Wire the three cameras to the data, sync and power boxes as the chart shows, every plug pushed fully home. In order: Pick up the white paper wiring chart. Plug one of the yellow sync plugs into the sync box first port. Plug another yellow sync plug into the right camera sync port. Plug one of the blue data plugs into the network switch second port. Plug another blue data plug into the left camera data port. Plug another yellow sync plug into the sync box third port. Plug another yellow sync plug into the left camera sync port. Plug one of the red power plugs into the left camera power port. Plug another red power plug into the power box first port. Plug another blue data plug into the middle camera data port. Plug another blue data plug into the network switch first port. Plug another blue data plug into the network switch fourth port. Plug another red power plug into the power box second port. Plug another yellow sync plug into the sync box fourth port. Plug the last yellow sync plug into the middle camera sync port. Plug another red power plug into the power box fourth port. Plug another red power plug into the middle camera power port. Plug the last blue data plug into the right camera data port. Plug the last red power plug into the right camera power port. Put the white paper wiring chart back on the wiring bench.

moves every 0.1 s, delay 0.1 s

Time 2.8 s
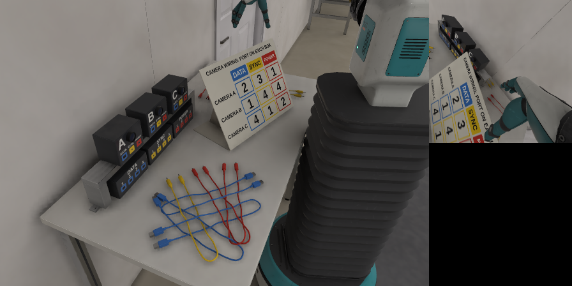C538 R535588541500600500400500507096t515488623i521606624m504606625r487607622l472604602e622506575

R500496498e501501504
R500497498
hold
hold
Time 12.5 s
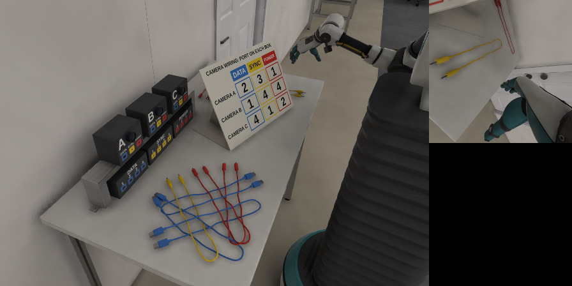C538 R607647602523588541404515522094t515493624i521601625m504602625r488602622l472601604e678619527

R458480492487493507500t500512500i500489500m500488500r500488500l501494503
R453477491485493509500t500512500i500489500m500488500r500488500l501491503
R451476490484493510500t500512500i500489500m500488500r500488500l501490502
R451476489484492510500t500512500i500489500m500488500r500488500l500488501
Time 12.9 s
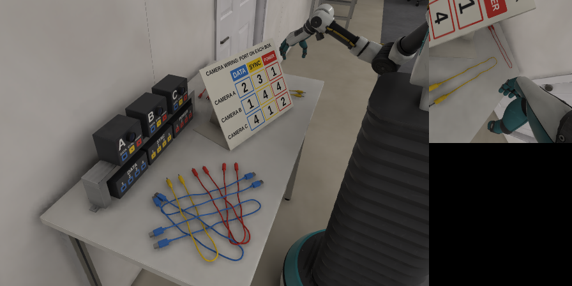C538 R589640599511596526401509511063t515508624i521585626m504586625r488586622l473590609e662614531

R452476488484492510500t500504500i500499500m500499500r500495500
R452475488485492511500t501516498i500492499m500496499r500495500l500493500
R452475487485493511500t500502500i500496500m500496500r500497500
R453475485485494511500t500502500m500495500r500497500l500497500
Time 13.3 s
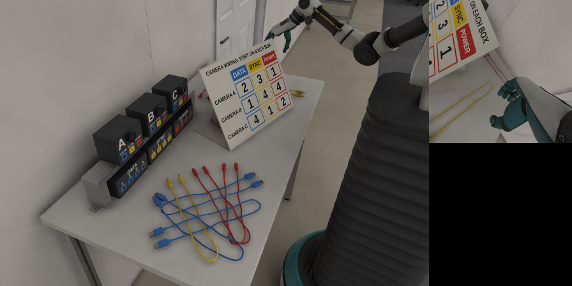C538 R566630593494600502400494498038t516523624i521574625m504577625r488576622l473578609e645604535

R453474483485496511500t500502500i500498500m500499500
R455473481484498510500t500499500i500499500m500499500
R457472478484501508500m500499500
R462473475484504504500i500501500
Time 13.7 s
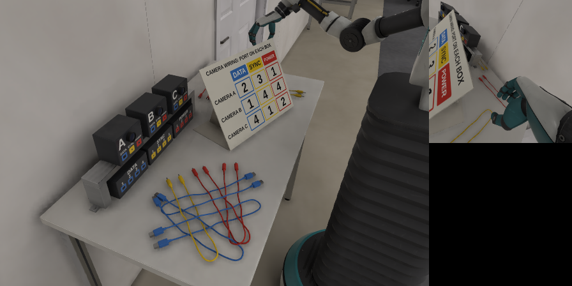C538 R548621588483597482402482496038t516521624i521573625m504575625r488575622l473577609e631591536

R467474472483508500500
R474475471484510496500
R478474471486511494500
R483474473488512493500
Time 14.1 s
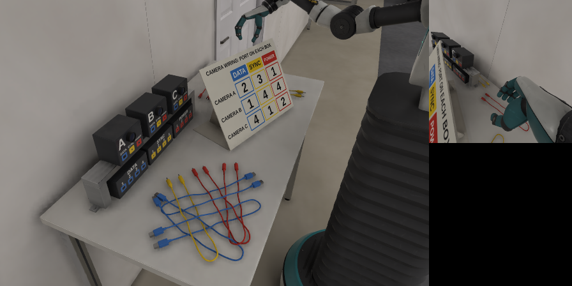C538 R533612577483590460402487512040t515520624i521574625m504574625r488575622l473577609e621582533

R485474474489512493500
R487474474489513492500
R488474474490513492500
R490475474491513491500
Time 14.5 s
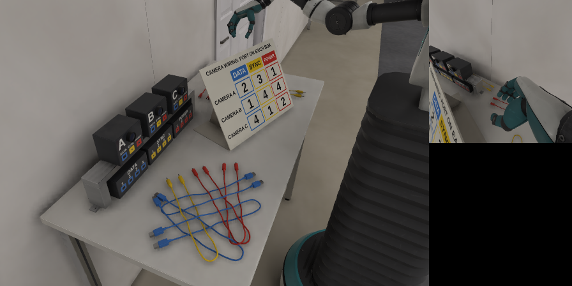C538 R527606569487585449404502528040t515520624i521574625m504574625r488575622l473577609e615578529

R491475474491513492500
R492475474491513492500
R492476475491514492500
R492476475492513492500
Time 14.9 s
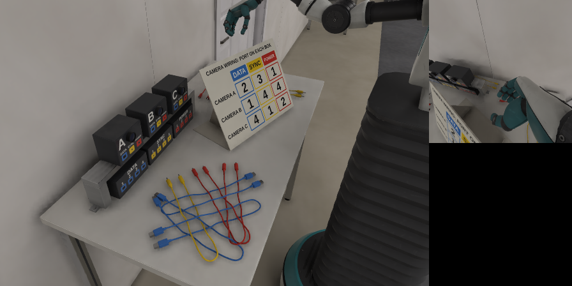C538 R522600559489577438414524545040t515520624i521574625m504574625r488575622l473577609e610575524

R493478474492513492500
R495480473492514492500
R496483472492514492500
R498489472492512493500
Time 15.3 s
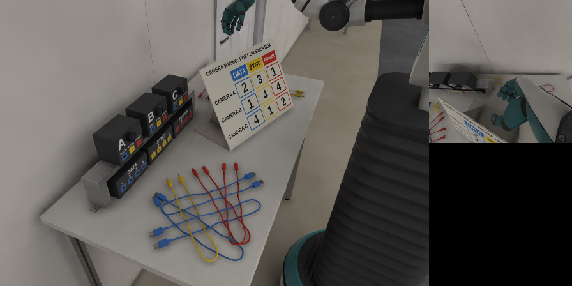C538 R519596551487571431427540555040t515520624i521574625m504574625r488575622l473577609e606573518

R501496474493510495500
R507506479496506498500
R510511485
R509507491
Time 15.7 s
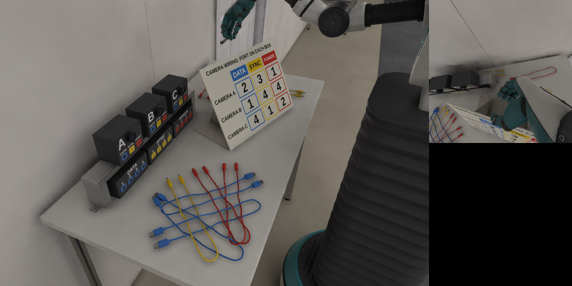C538 R519599543485566426438551559040t515520624i521574625m504574625r488575622l473577609e606581514

R505500495501500501500
hold
hold
hold
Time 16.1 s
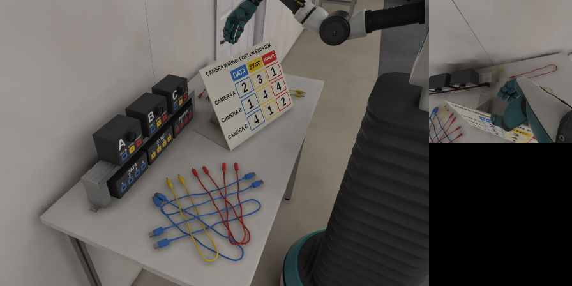C538 R520600542484566427437550559040t515520624i521574625m504574625r488575622l473577609e607582513

R506508493i500499500r500499500l500499500
R510517490t500505500i500497500m500499500
R513525487t499500500i500499500m500501500r500499500
R513525487t500506500i500497500m500498500
